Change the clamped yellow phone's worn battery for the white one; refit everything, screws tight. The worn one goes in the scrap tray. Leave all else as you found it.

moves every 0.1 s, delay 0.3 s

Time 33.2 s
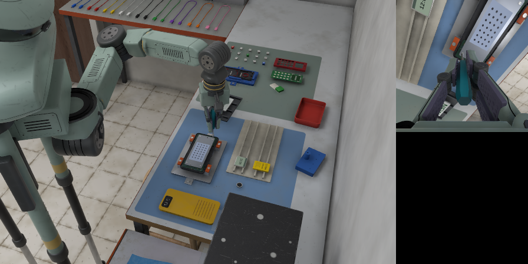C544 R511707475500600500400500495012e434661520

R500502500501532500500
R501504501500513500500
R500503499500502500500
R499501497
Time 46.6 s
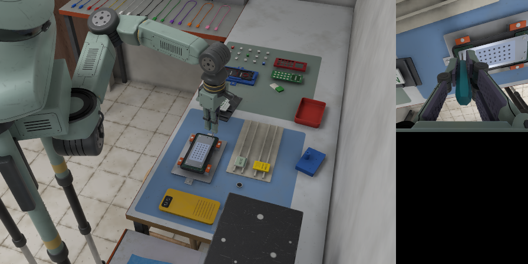C544 R511708476500600500452500412012e430647517

R500501500500446500500e499504502
R500501500500446500500
R500501500500447500500e499502501
R500501500500446500500e499502501
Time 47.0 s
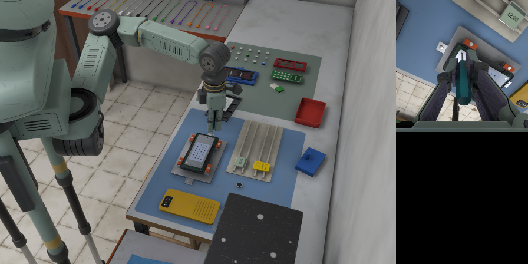C544 R511708476500600500539500408012e430647517

R499501500500446500500e499504502
R499501500500445500500e499502501
R500501499500445500500
R500501499500445500500e499495498
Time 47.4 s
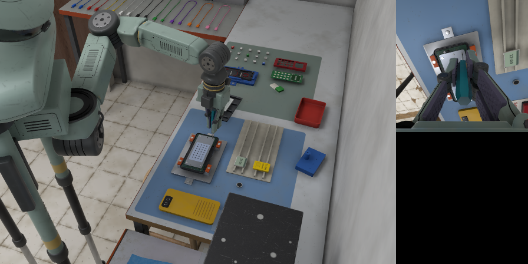C544 R511708476500600500588500453012e430647517

R500501499500445500500e499499500
R500501500499449500500
R500501500499468500500
R500500500500488500500
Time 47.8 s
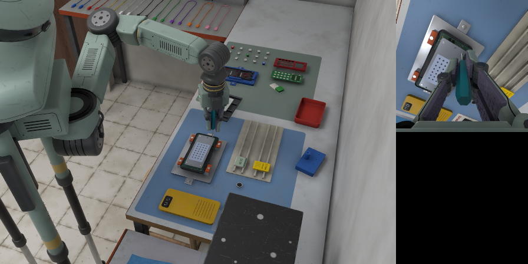C544 R510708476500600501592500540012e430646516

R500497499
R500494500500504500500
R500494500500522499500
R500498501500542500500e503518507
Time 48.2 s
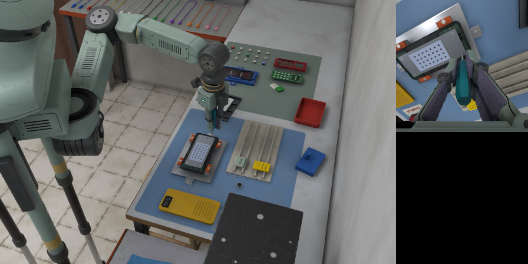C544 R510708476500600500569500572012e429643515

R501500500500552500500
R501501500500553500500
R500500500500554500500e503512503
R500500501501553500500
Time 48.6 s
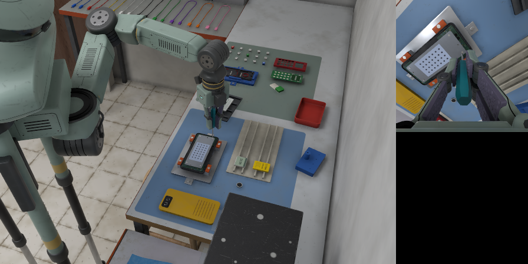C544 R510706476500600500592500539012e430649517

R501500500501554500500
R501500500500555500500
R501501500500554500500
R500501500500553500500
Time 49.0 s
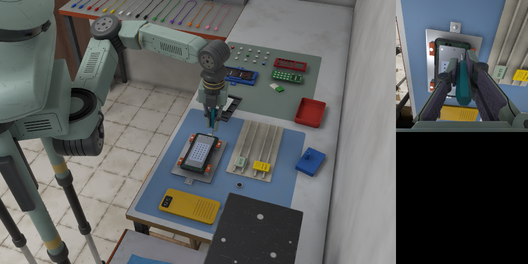C544 R511706476500600500596500472012e431653518

R500500499500554500500e501504501
R501500500500554500500e500499500
R501500500500554500500e501500500
R500501500500554500500e498497500
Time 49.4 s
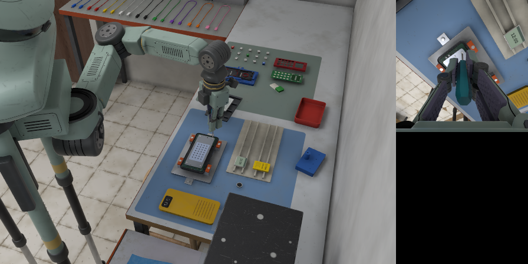C544 R511707476500600500547500412012e433660520

R500500499500554500500
R500500499500554500500e501504501
R500500499500554500500e500496499
R500501500500553500500
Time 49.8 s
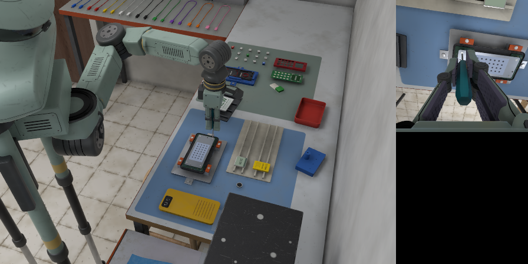C544 R511707476500600500471500404012e433659520

R500500500500553499500e500506501
R500500500500553500500e498497500
R499500499500554500500
R499500499500555500500e500504501
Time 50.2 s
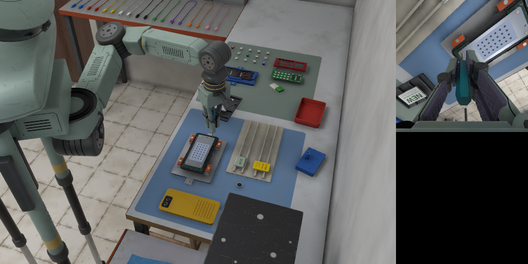C544 R511707476500600500411500454012e434660520

R500501500500555500500e498497500
R500501500501551500500
R500502500500532500500
R500503501500513500500
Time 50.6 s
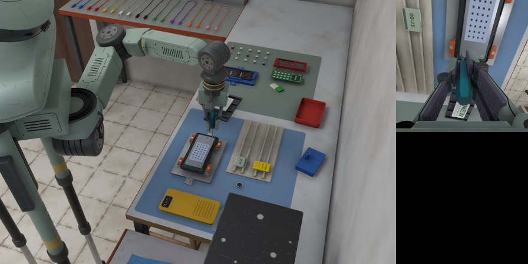C544 R511707475500600500405500530012e433661520

R500502499
hold
R499501500
R499501502
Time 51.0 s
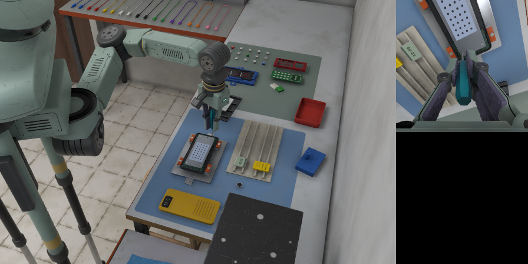C544 R511708476500600500430500571012e434662520

R499501501
R500501498
R500500499
R499500502
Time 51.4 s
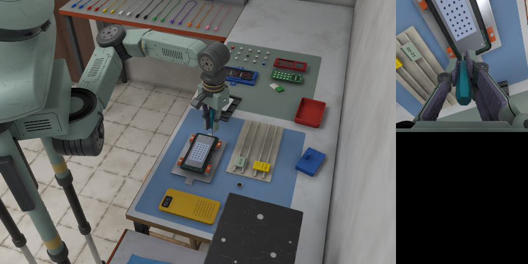C544 R511708475500600500430500571012e433662520

R500500501
R500501500
R501501499
hold
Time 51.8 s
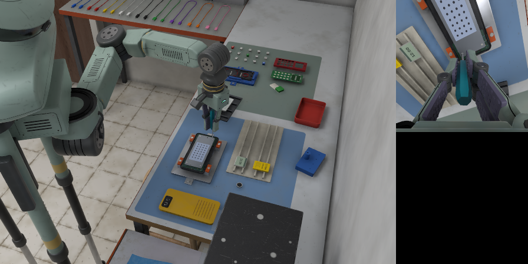C544 R510708476500600500430500571012e433662520

hold
hold
R500501500500477500500
R501501500500454500500
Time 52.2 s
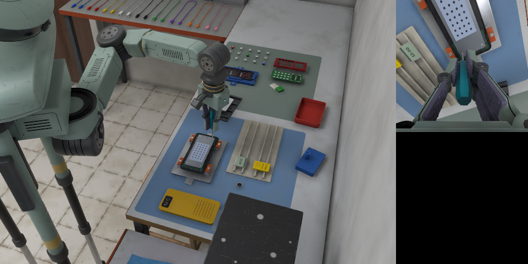C544 R511708475500600500430500571012e434661520

R501501500500445500500
R501501500500444500500
R500501500500443499500e494480495
R500501500500443499500
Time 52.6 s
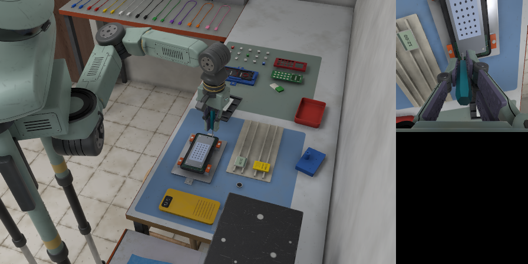C544 R511708475500600500407500536012e433657519

R500501500500443500500
R501501500499444500500e498490497
R500501501499443500500e499497499
R500501500500443500500e497499501
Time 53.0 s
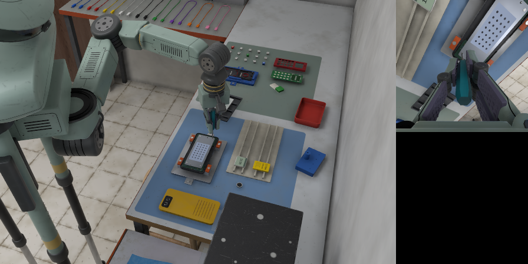C544 R511708476500600500410500456012e431649517

R500501500500443500500e500503501
R500501500500443500500
R500501500500443500500e500502501
R500501500500444500500e499501501
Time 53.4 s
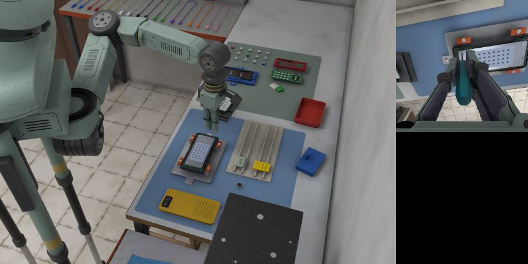C544 R511708476500600500471500404012e431648517

R500501500500444500500e500502501
R500501500499444499500e498502501
R500501500500443499500e498499500
R500501500500443500500e499502501
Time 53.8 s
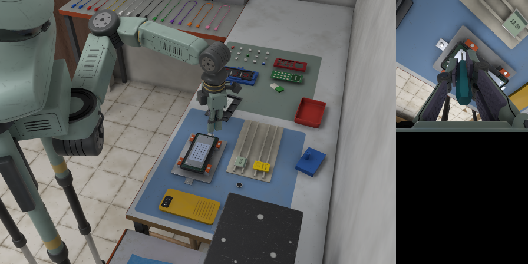C544 R511708476500600500551500414012e430647517

R500501500500444500500
R500501500500448500500e499504502
R499501500500465500500
Re500510504
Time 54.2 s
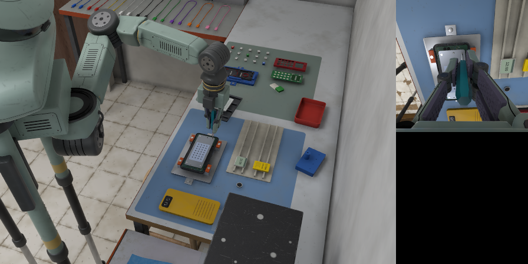C544 R511708476500600500598500479012e430646516

R500501500500498500500
hold
hold
R500500500
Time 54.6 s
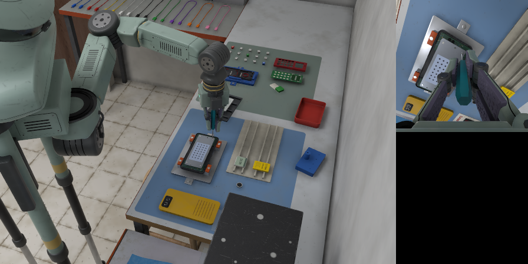C544 R510708476500600500598500520012e430649517

R500499499
R500498500
hold
R500499501
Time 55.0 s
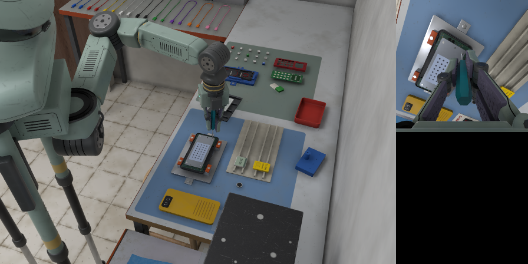C544 R510708476500600500598500520012e430649517

R499499501
R499496500500502500500
R499493500500507500500
R499493500500518500500
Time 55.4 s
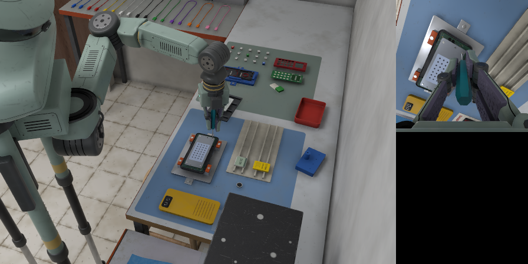C544 R510707476500600500598500520012e430649517

R498495501500531500500
R497498501500542500500
R497499501500549500500
R497500501500551500500
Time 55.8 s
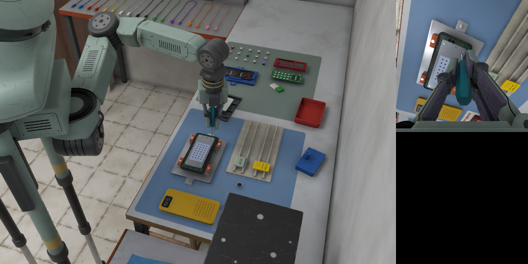C544 R510705476500600500600500494012e430650518

R497500501500553500500
R496500501500553500500e498505501
R496500501501553500500e498501500
R496500501501553500500e497503501
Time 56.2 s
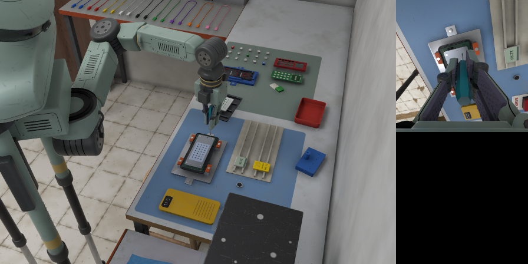C544 R508704477500600500570499429012e430657520

R497500501500552500500e496499500
R497500501500553500500
R496500501500553500500e496499500
R496500501500553500500e495498500
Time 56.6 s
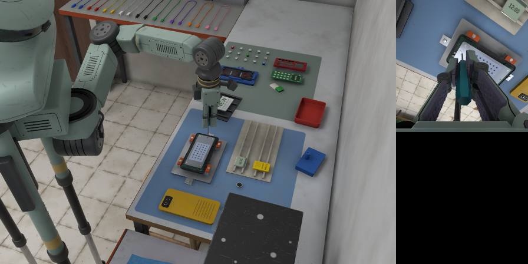C544 R507705477500600500500500400012e428658520

R497500502500552500500e497500500
R497500502500553500500e495498500
R496500501500553500500
R496500500500552500500e497500500
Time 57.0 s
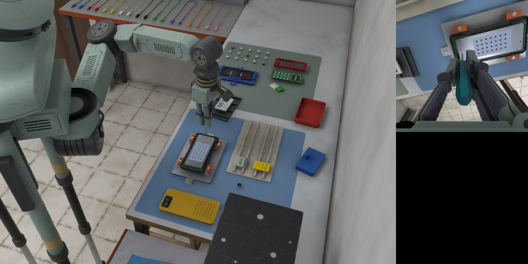C544 R505704477500600500438500422012e427658520

R497500501500552500500e497497499
R497500502501554500500e497500500
R496500501500554500500e495499500
R496500501500554500500e496503501
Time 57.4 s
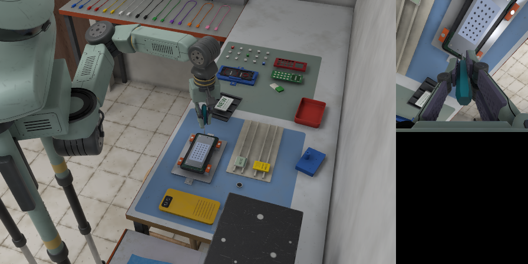C544 R504705478500600500401500487012e425658520

R496500501500552500500e496500500
R497500501500552500500e496499500
R497500501501553500500e498501500
R496500501501552500500e497498499
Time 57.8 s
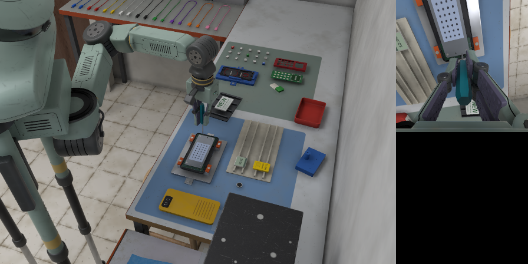C544 R502705478500600499426501568012e423658520

R496501501500549500500e497501500
R497500501500542500500
R498500501500534500500
R499500501500523500500
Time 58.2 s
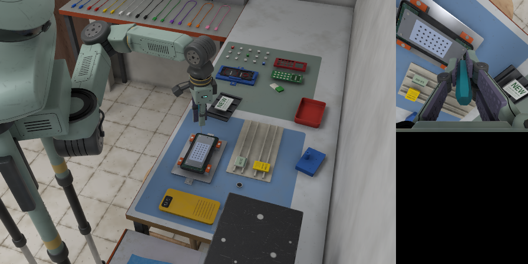C544 R501705479500600500484500599012e422658520

R499500500500514500500
R500500500500506500500
hold
hold
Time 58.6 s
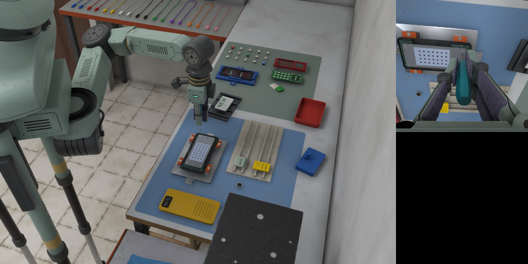C544 R500705479500600500528500596012e422662521

hold
R499502500
R499505500
R500506500500499500500
R500505500
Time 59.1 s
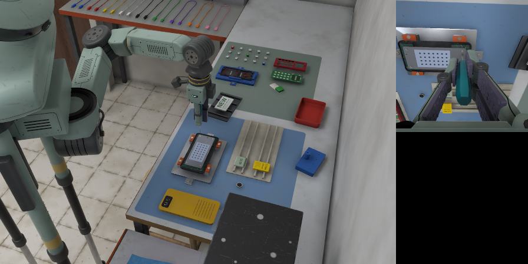C544 R500705479500600500531500595012e422663521

R501505500
R501505500
R499503499
hold
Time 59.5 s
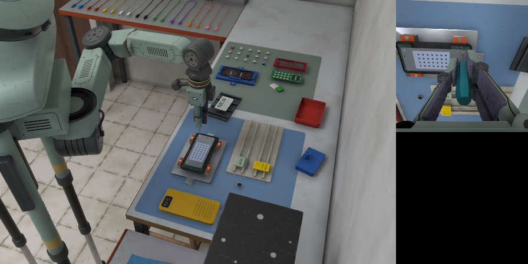C544 R500707479500600500530500596012e422664521

R499501500
R501501501500500501500
R500501500
R498501500
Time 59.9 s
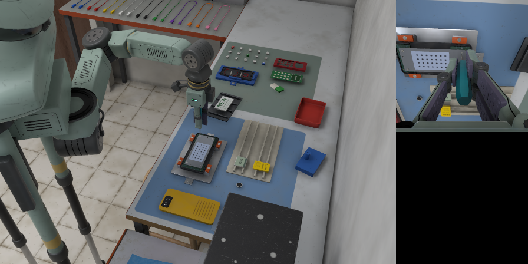C544 R500708479501600500530500595012e422664521

R499501500
R501501502
R501500501
R500501499
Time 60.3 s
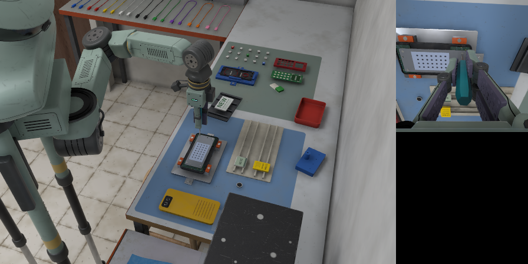C544 R500708479501600500530500596012e422664521

hold
hold
hold
R500501500499478500500
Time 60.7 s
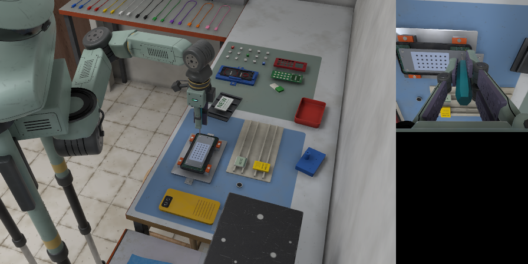C544 R500708479500600500529500596012e422664521

R500501500499457500500
R500501499500447500500
R500501499500448500500e496479495
R501501500500448500500
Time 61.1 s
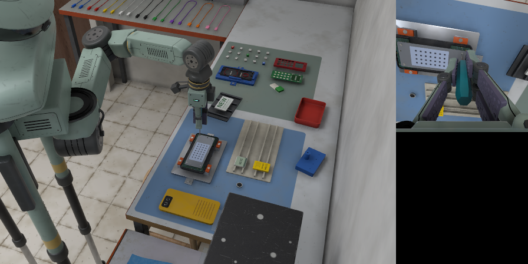C544 R500708479500600500509500600012e422663521

R501501500499446500500
R501501500499447500500
R501501500500447500500
R500501500500447500500e498488496
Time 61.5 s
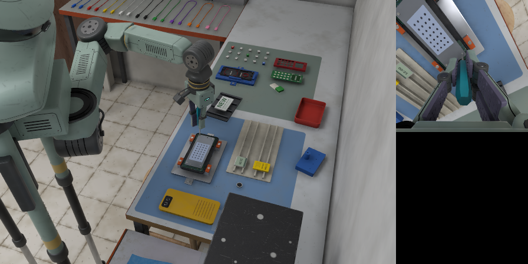C544 R500708479500600500437500578012e420655520

R500501500500447500500e499495498
R500501500500447500500e499497499
R500501500500447500500e501502501
R500501500500446500500
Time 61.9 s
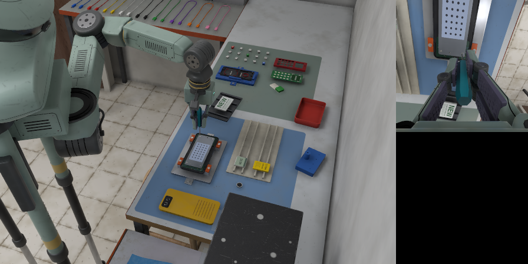C544 R500708479500600500401500511012e419648518

R500501500499448500500e500503501
R500501500499447500500e499501500
R500501500500447500500e500502501
R500501500500447500500e500502501
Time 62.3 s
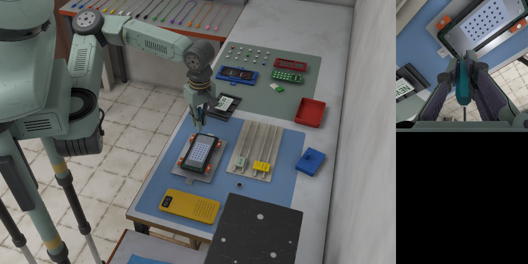C544 R500708479500600500428500431012e418647517

R500501500500447500500e499499500
R500501500499448500500e500501500
R500501500499446500500e498497499
R500501500500447500500e500503501
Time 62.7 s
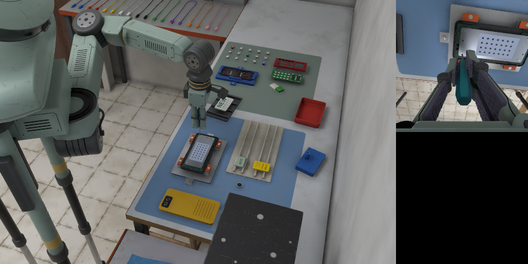C544 R500708479500600500487500401012e418647517

R499501500500448500500e499501500
R500501500500446500500e500507503
R499501500499446500500
R500501500500446500500e500501501
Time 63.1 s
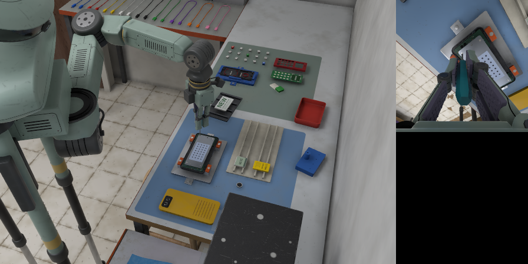C544 R500708480500600500560500420012e418647517

R500501500500447500500e500502501
R500501499500447500500e500499500
R500501499500447500500e500502501
R500501499500448500500
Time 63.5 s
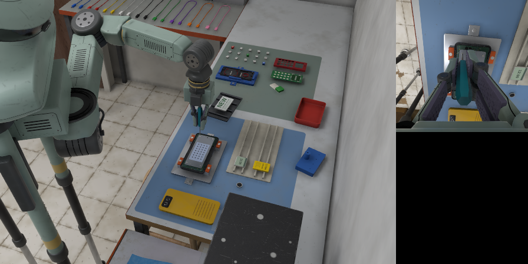C544 R500708480500600500600500495012e418647517

R500501500499451500500
R500501500499467500500e498490496
R500500500500487500500
R500497500
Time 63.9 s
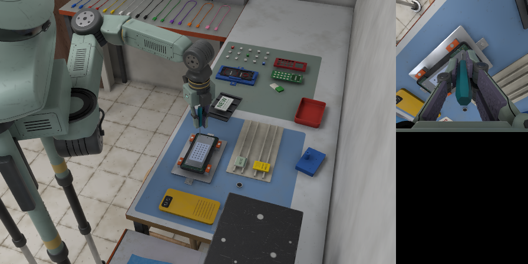C544 R500708479500600500581500558012e418646517

R500493500500504500500
R500494500500522500500
R500498500500542500500
R501500501500553500500
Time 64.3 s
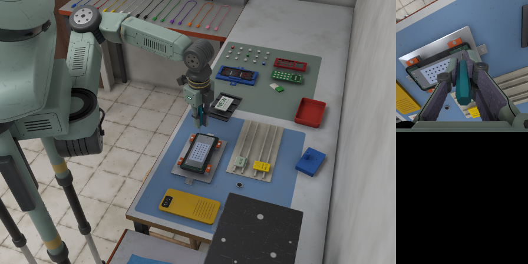C544 R500707479500600500568500573012e417643516

R501500501500555500500
R501500500501553500500e504515505
R500501500501555500500
R500501500501555500500
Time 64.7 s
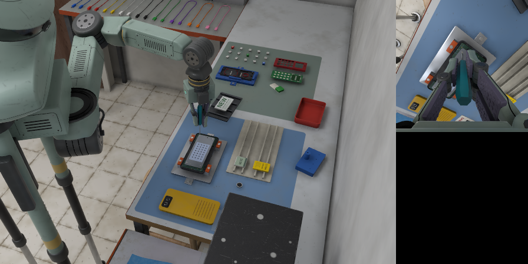C544 R500706480500600500598500521012e418649518

R500500500500554500500
R501500499500554500500
R501501500500554500500e502505501
R501501500501555500500e502501500
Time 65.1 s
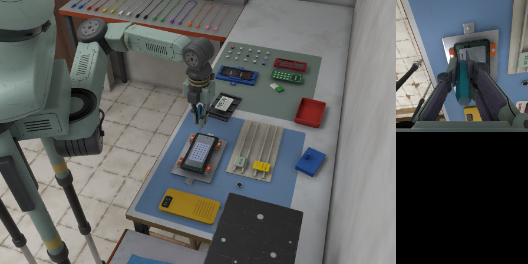C544 R500707480501600500584500445012e420656520

R500500500500555500500e502502500
R500500499500555500500e499498500
R500500500500554500500
R500500500500555500500e500500500
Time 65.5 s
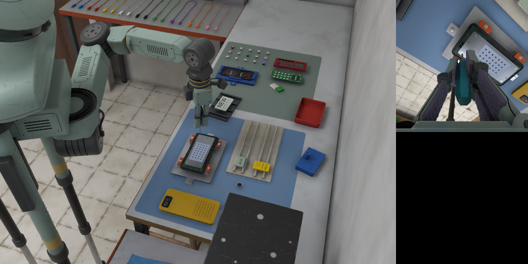C544 R501707479501600500520500402012e421660521

R500501499500554500500e500497499
R500501499501555500500
R500500500501554500500e500500500
R500500500500554500500e500500500
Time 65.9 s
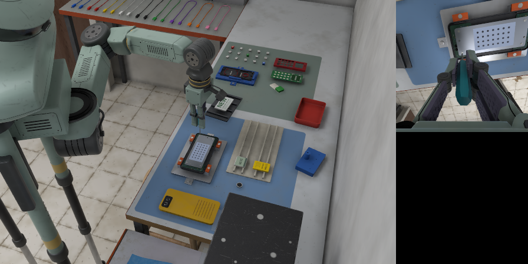C544 R501707479500600500443500418012e421660521

R499500500500555500500e499497499
R499500499500554500500e499497499
R499501500500554501500
R500500500500553500500e500500500
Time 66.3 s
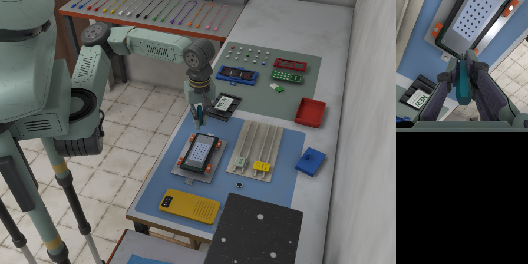C544 R500707479500600500401500483012e421660521

R500500500500551500500e498497500
R500501500500532500500
R500503501500513500500
R500503499
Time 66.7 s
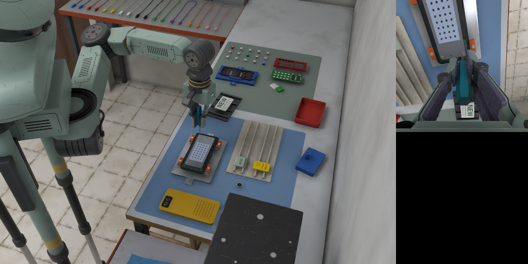C544 R500707479500600500418500557012e421660521

hold
R500501499
R500500502
R499500500
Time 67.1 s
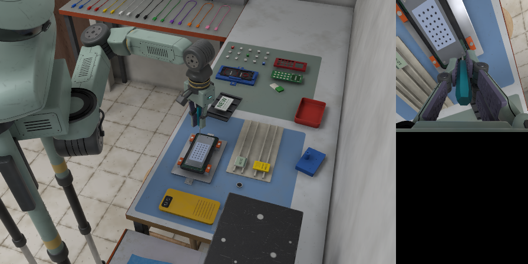C544 R500708479500600500431500572012e421661521

R499500498
R499500499
R499500502
R500501502
